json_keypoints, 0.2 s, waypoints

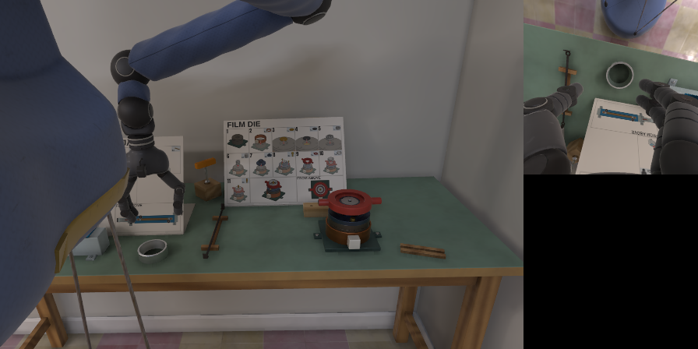R 498 -19 960, -1 -1 -100, -27 96 -1, 94, tips 0 -59 177, 15 57 178, -15 57 178. Base. Camera -254 -434 1410, 90 15 -41, 15 -99 -4
{"arm": {"points": [498.8, -17.5, 1079.6, 513.3, -74.1, 960.3, 482.5, 35.7, 959.0], "thumb": [0.0, -59.4, 177.0], "index": [15.2, 57.0, 178.2], "middle": [-15.2, 57.3, 178.1]}, "base": [0.0, 0.0, 0.000]}

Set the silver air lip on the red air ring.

{"arm": {"points": [494.1, -0.9, 1040.5, 506.3, -57.0, 920.6, 481.2, 54.4, 920.3], "index": [15.2, 57.3, 178.2], "middle": [-15.2, 57.6, 178.0]}, "base": [0.1, 0.0, 0.000]}
